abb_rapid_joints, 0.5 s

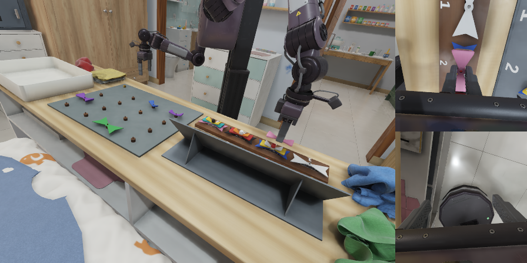R joints 5 0 -19 107 5 -112 29, 441 -110 805, 0 0 -100, -26 -96 0, 110. L joints 43 140 -124 93 -21 32 17, -131 647 861, 0 0 -100, 57 82 0, 14. Torso joints 697. Base. Camera 184 1130 1157, -9 -84 -53, -99 3 12
T_ROB_R: MoveAbsJ [5.2,0.1,-18.9,106.7,5.1,-111.7,29.3], vmax, fine, tool0;
T_ROB_R: g_MoveTo 110.0;
T_ROB_L: MoveAbsJ [43.1,140.5,-124.2,92.8,-21.0,31.6,16.8], vmax, fine, tool0;
T_ROB_L: g_MoveTo 14.2;
Set_torso [696.8];
Set_base [0.0,0.0,0.0];

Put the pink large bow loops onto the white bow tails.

T_ROB_R: MoveAbsJ [5.2,0.1,-18.8,106.7,5.1,-111.7,29.2], vmax, fine, tool0;
T_ROB_L: MoveAbsJ [55.2,131.6,-139.2,67.6,-17.4,43.4,11.2], vmax, fine, tool0;
T_ROB_L: g_MoveTo 8.6;
Set_base [0.0,-0.3,0.0];
